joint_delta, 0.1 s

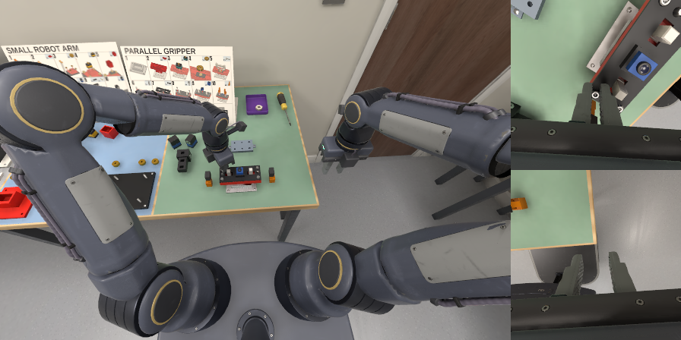R joints 14 1 18 120 -23 63 15, 337 -248 172, 0 0 -100, 0 -100 0, 32. L joints -16 36 7 106 -30 50 -19, 428 77 78, 1 -1 -100, -88 -47 0, 9. Torso joints 431. Base. Head -4 58. Camera 41 -6 670, 53 -4 -85, -7 -100 0

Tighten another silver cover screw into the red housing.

L501499500500501501499515
